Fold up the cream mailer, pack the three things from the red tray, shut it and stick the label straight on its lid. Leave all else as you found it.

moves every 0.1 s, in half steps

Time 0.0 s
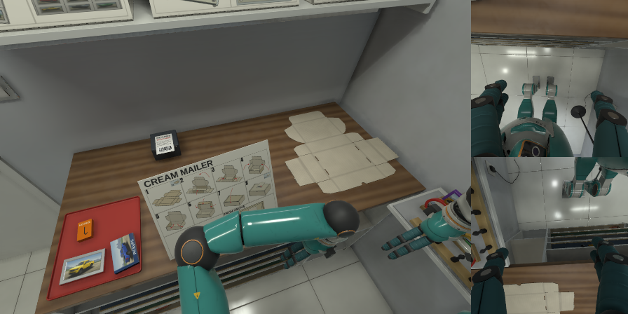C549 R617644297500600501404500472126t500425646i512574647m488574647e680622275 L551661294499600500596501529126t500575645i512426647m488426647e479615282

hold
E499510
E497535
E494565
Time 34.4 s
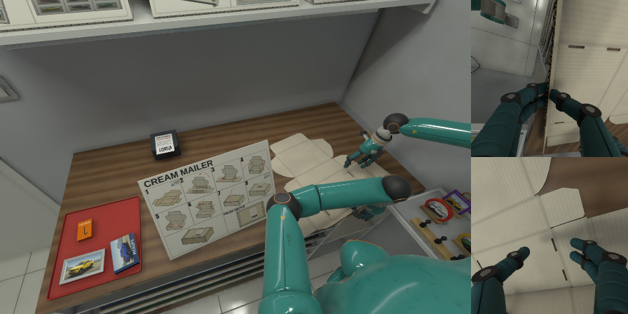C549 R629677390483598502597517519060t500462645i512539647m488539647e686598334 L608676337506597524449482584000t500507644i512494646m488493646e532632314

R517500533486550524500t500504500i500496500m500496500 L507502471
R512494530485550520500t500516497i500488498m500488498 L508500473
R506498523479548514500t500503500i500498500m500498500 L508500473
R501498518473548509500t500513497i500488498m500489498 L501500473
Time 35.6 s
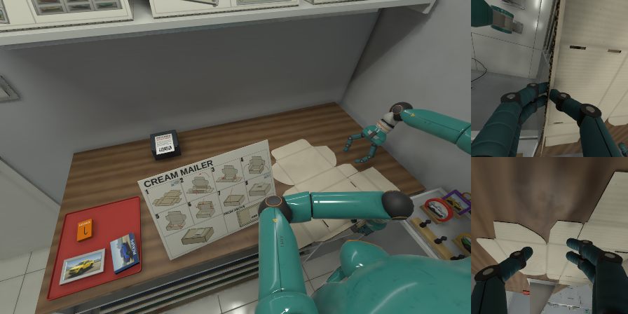C549 R630675402455588485550510414052t500465645i512534647m488534647e677606341 L603677325507597523451483586000t500507644i512494646m488492646e526635313

hold
hold
R500500500502500500500
hold
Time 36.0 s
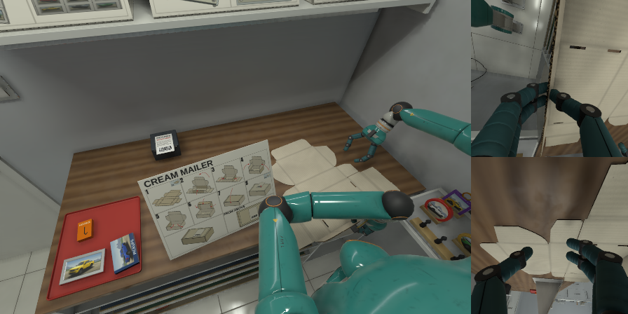C549 R630675402454588484546508412052t500465645i512534647m488534647e677607341 L603677325507597523451483586000t500507644i512494646m488492646e526635313

hold
L504500499500496500500t500472482i500526485m500525486e503490503
L505500497500494500500e505484505
L505500497e505488503
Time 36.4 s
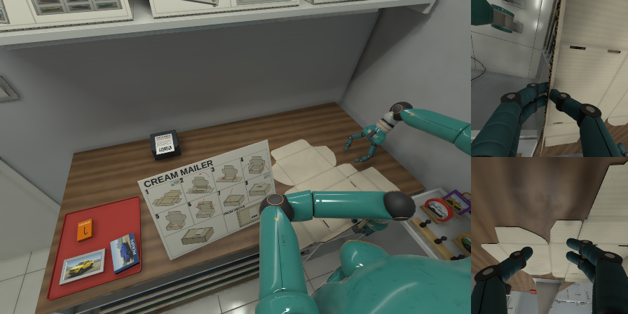C549 R630675402454588484546508412052t500465645i512534647m488534647e677607341 L604677325507597524449483585000t500507644i512494646m488492646e527634314

L502500500500498500500t500478488i500520490m500520490
Lt500492496i500507497m500507497
Lt500501500i500499500m500499500
L500500500t500502500i500498500m500498500
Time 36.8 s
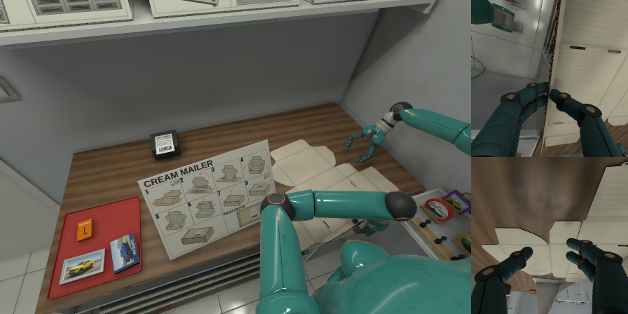C549 R630675402454588484546508412052t500465645i512534647m488534647e677607341 L604677324506597524449483584000t500508645i512493647m488491647e527633314

Lt500503500i500497500m500497500
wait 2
Li500498500
Lt500504500i500495500m500497500
Lt500505500i500494500m500496500
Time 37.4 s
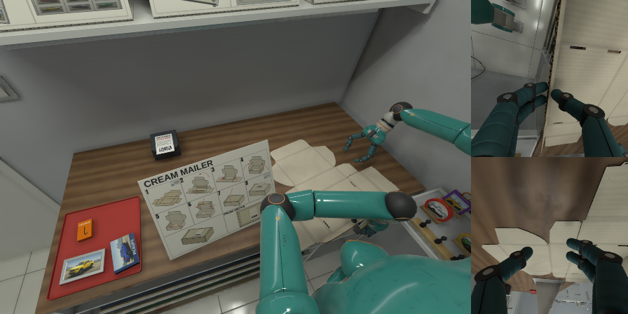C549 R630675402454588484546508412052t500465645i512534647m488534647e677607341 L604677324506597524449483584006t500512645i512489647m488488647e527633314

Lt500505501
hold
Lt500504500i500496500m500496500
Lt500505500i500495500m500495500
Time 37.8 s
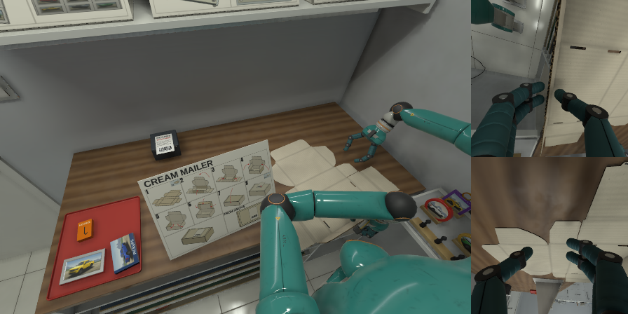C549 R630675402454588484546508412052t500465645i512534647m488534647e677607341 L604677324506597524449483584016t500517646i512484647m488484647e527633314

Li500496500m500496500
hold
R500500500498502500500 L500498500t500504500i500496500m500496500
R497500503485518500500 L500482500t500505500i500495500m500495500e498476509
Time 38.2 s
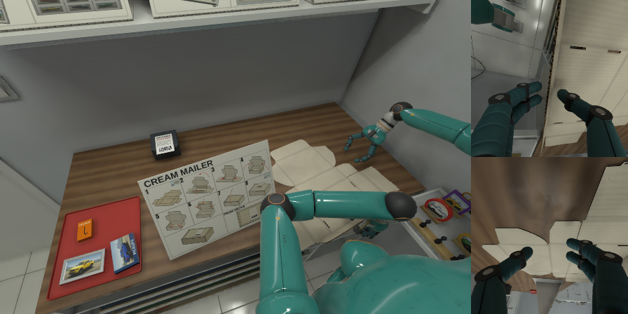C549 R630675402454587484546508411052t500465645i512534647m488534647e677607341 L604677324506597524449483584025t500521646i512480647m488480647e527633314

R493502504473534499500 L499464502t500503500i500497500m500496500e498454515
R493502504468540498500 L499454502t500507500i500493500m500493500e499454513
R491502504467540498500 L497456505498500500500t500504500i500496500m500496500e497456511
R491500506467540498500 L490472519494508501500t500509500i500491500m500491500e490466509
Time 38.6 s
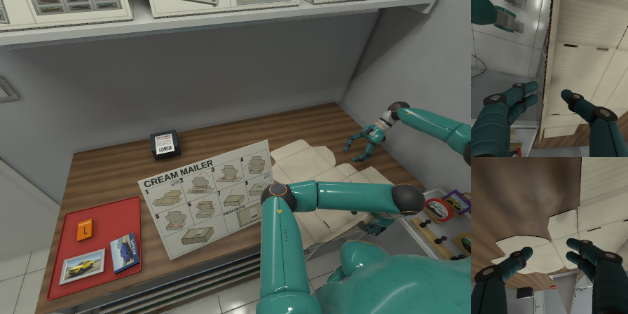C549 R629675403450584478519487403052t500465645i512534647m488534647e672609344 L604668325506597523449483584038t500528646i512473647m488473647e527623316

R491502506468542498500 L484490535490514502500t500503500i500497500m500497500
R491502506468542498500 L480496542491516504500t500509500i500491500m500491500
R493502504467540498500 L480498542491518504500t500503500i500497500m500497500
R492502502467540500500 L482502542489518505500t500510500i500490500m500490500
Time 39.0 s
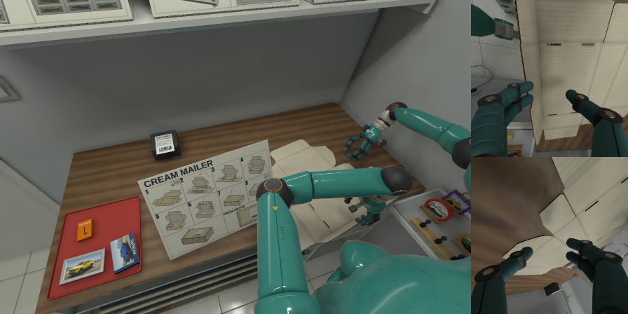C549 R626676404444579475489463408052t500465645i512534647m488534647e667612346 L600666333506599516460488591052t500535646i512466647m488466647e523620317

R493502504468542498500 L483506539489516505500t500503500i500497500m500497500
R493502504468542498500 L485516537491516504500t500510500i500489500m500490500
R493500504468540498500 L486524535491518504500t500503500i500496500m500497500
R493502504467540500500 L488530532491518504500t500511500i500489500m500489500
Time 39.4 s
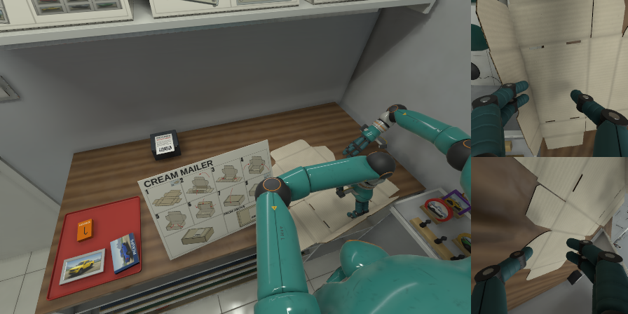C549 R625676404438574475461443427052t500465645i512534647m488534647e666614347 L596669341504600507472495596068t500543646i512458647m488458647e523620317

R491502504467542500500 L489534530491516504500t500504500i500497500m500496500
R493502504468542498500 L495554520491516504500t500511500i500489500m500489500
R492500502470538497500e508492498 L500568506491516504500
R496500501481524499500 L502550500494510501500
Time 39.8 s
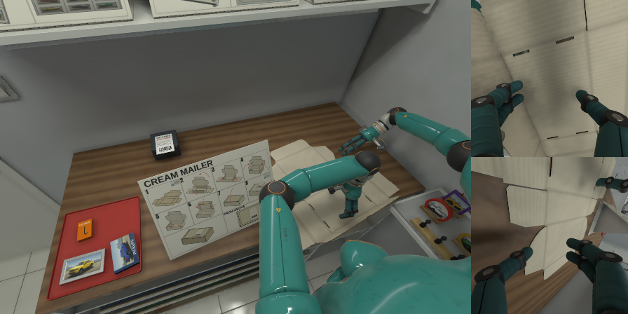C549 R623676405432570479442430458052t500465645i512534647m488534647e667614346 L595680345501600498484502599087t500553646i512449647m488449647e526624316

hold
hold
hold
R501508498499500502500 L500508500
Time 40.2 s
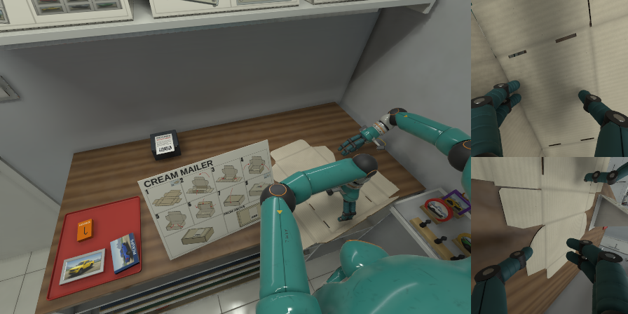C549 R622676405431569479441429461052t500465645i512534647m488534647e667614346 L595683345501600498486502599091t500555646i512446647m488447647e527625316

R503514497500500506500 L498514500
R501516498500498506500 L498518500
R500514498498500507500 L500516502
R498514499498500507500 L502510500505500503500
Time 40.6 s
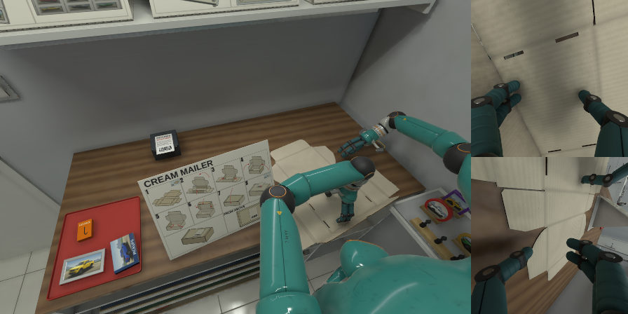C549 R623679405428566478444426462052t500465645i512534647m488534647e666618346 L595686345501600498485502599092t500555646i512446647m488447647e527627316

R500514498499500504500 L501502498509500504500
R500508498499500502500 L501500498511500503500
L501502496513500503500
L501502496514500505500m500499500
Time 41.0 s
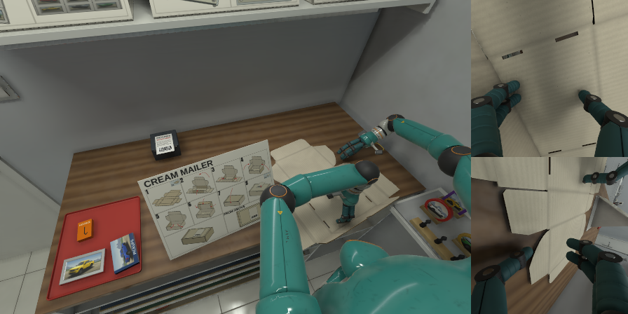C549 R622681404426564478446424463052t500465645i512534647m488534647e664620346 L595686345499600505486494599092t500555646i512446647m488447647e526626316

L501504498514500505500
R500500502 L501504498514500505500i500499499m500498499
L500506498513498503500
hold
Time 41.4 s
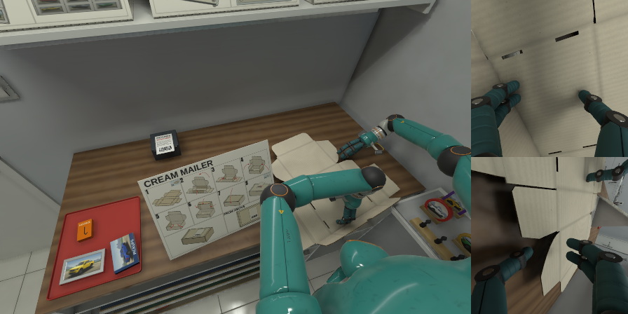C549 R622681404426564478446425463052t500465645i512534647m488534647e664620347 L595685344496599514486486598092t500555646i512446646m488446646e526625316

L500508500504500501500
Li500500501
Lt500500499
R498500499500500502500 Lm500499501
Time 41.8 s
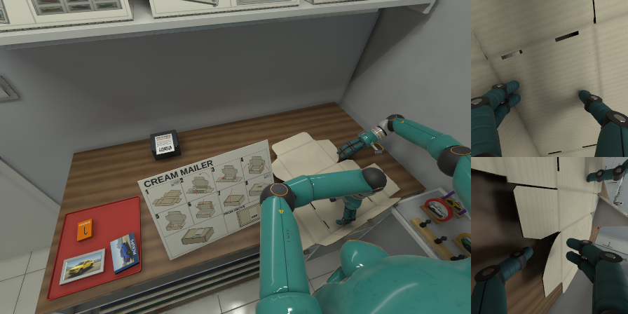C549 R622681404426564478446425463052t500465645i512534647m488534647e664620347 L595685344495599515486485598093t500555645i512445646m488446646e526625316

R482500494497500513500
R466500490493500522500
R455500485493500520500 L500508500i500500501
R451500479496500516500
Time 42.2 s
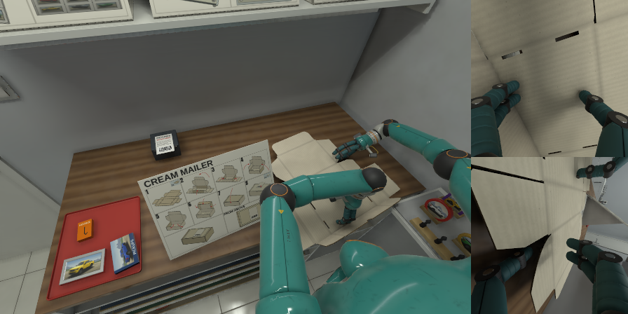C549 R614680402419553476456417466052t500465645i512534647m488534647e663624346 L595685344495599515486485598093t500555645i512446646m488446646e526625316

R452498475495500514500 Lt500500501
R457498476497500511500i500499500m500499500
R474498488502500508500t500505499i500496499m500496499 L499508502496500499500i500500501
R493500498505498505500t500503500i500496500m500497500 L499508504489500497500
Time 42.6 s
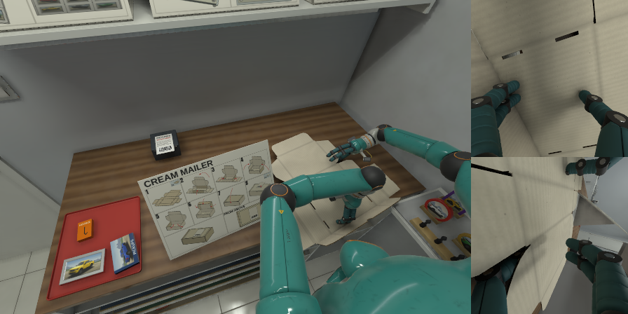C549 R607680398415547475462414466048t500467645i512532646m488532646e667624344 L595685344496599511486488598093t500556646i512446647m488446647e527625316

R502500501505496503500t500507499i500495499m500495499 L497508505486500495500
R502498501505496503500t500514497i500490498m500490498 L497506503486500493500
R500498502507496502500t500523493i500483496m500483496 L497506505484500494500
R502500501506496500500t500522493i500484496m500484496 L497506505483500492500m500501500
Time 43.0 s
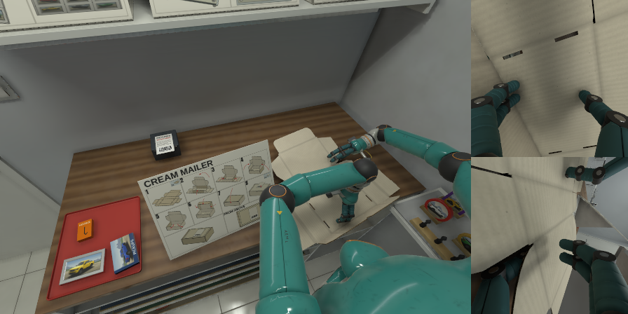C549 R607680398415546474465415461022t500481642i512520644m488520644e667625344 L595685345500600501486499599093t500555646i512446647m488445647e526626316

R502500501506496500500t500513496i500490498m500490498 L499510502487498489500
R500498502507496502500t500490505i500507504m500507504 L496512501492498484500i500500499
R501498504507498502500t500485506i500510504 L496512501491500482500
R502498501509496502500t500492504i500506503m500506503 L496512501492500484500t500499500
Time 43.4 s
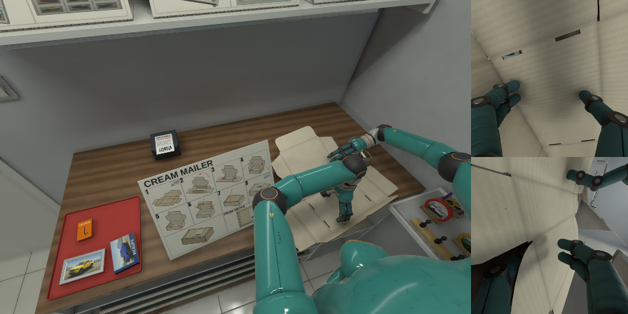C549 R607680398415546475468416456032t500473646i512522646m488522646e666625345 L594686346511599497485505599093t500556645i512446647m488446647e522629315

R508494498514490505500t500506499i500498500m500498500 L498512499493500489500
R511488495521482509500t500516496i500491498m500491498 L500514498
R513484495524478512500t500525491i500484495m500484495
R513482495524478514500t500525489i500484494m500484494
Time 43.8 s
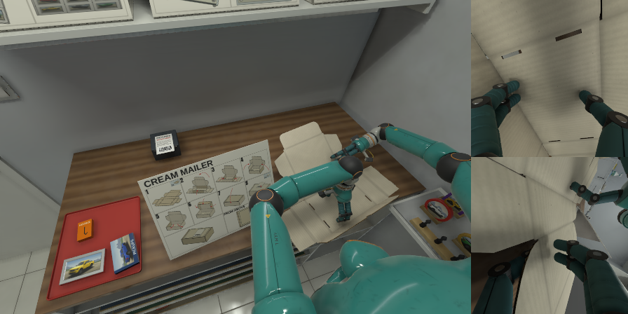C549 R610678396415544470481422440007t500487643i512511644m488511644e666626345 L595686346514599497485505599093t500556645i512446646m488446647e520630315

R513484493524478514500t500523487i500485493m500485493 Lt500499501
R513484493524478514500t500519489i500489495m500487494
R513484493524478514500
R513480493524480514500t500522488i500487495m500484494
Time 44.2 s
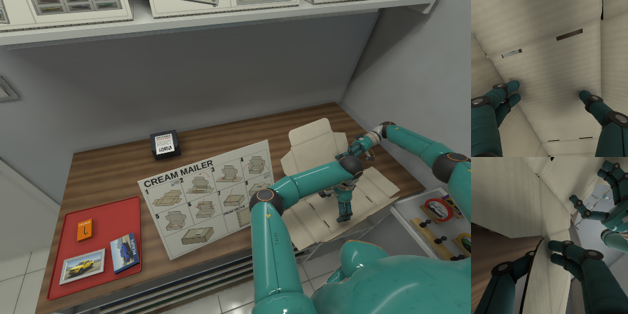C549 R612675394416540463501433426000t500491641i512506641m488508642e664627345 L595686345515599497486505599093t500556645i512446646m488446647e520630315

R512480491524480514500 Lt500499501
R514482490524480514500t500522488i500486494m500484494
R513484488525482516500t500523487i500485493m500484493 Lt500498501
R515484486525482516500t500524486i500484492m500483492
